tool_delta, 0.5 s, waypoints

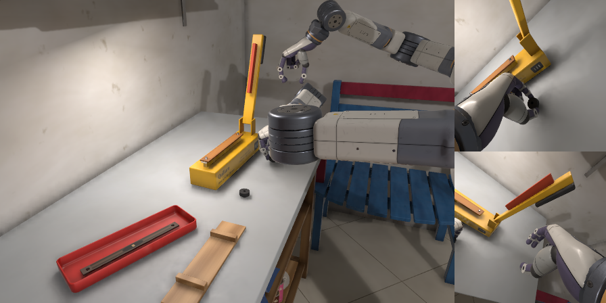R 212 251 1123, 0 100 0, -88 0 47, 44, tips 15 17 125, 24 76 125, 6 76 125, -10 40 66, -22 39 60. L 125 449 939, 0 100 1, 89 0 -46, 12, tips 15 -25 124, 15 -61 125, 6 -44 68, -10 -40 60, -21 -40 54. Base. Camera 475, -1 41 91, 100 3 0

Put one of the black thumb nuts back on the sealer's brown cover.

R500500500500500499501t500500500i500500500m500501500r500500500l500500500 L502463406500499501488t501485496i502514495m500500495r500498496l500499498 B500500500
